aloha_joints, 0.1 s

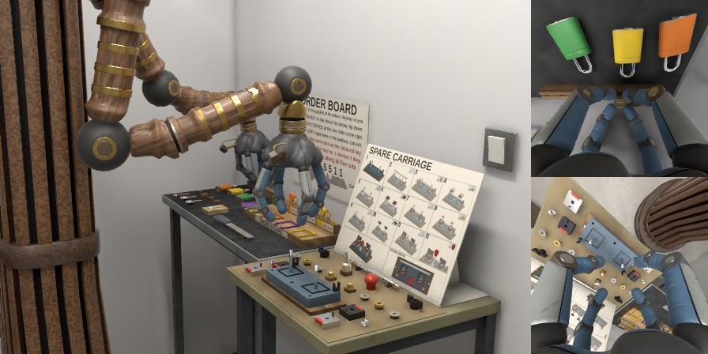R joints 13 -19 -1 130 0 -111 -97, 374 -303 185, 0 0 -100, 10 100 0, 78, tips 0 -49 179, 49 0 179, 0 48 179, -48 0 179. L joints 21 26 8 59 2 -74 -75, 719 517 54, 21 0 -98, -68 72 -15, 23, tips 0 21 179, 22 0 179, 0 -22 179, -22 0 179. Torso joints 679. Base. Camera -354 -1538 598, 46 86 -23, 88 -47 0
[0.365, 0.456, 0.140, 1.027, 0.042, -1.297, -1.303, 0.12, 0.000, 0.021, 0.179, 0.022, 0.000, 0.179, 0.000, -0.022, 0.179, -0.022, 0.000, 0.179, 0.233, -0.324, -0.015, 2.265, -0.004, -1.937, -1.693, 0.40, 0.000, -0.049, 0.179, 0.049, 0.000, 0.179, 0.000, 0.048, 0.179, -0.048, 0.000, 0.179, 0.679, 0.000, 0.000, 0.000]

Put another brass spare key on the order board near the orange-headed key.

[0.365, 0.457, 0.140, 1.027, 0.042, -1.298, -1.302, 0.12, 0.000, 0.020, 0.179, 0.021, 0.000, 0.179, 0.000, -0.020, 0.179, -0.021, 0.000, 0.179, 0.233, -0.324, -0.015, 2.265, -0.004, -1.938, -1.693, 0.40, 0.000, -0.049, 0.179, 0.049, 0.000, 0.179, 0.000, 0.049, 0.179, -0.048, 0.000, 0.179, 0.679, 0.000, 0.000, 0.000]
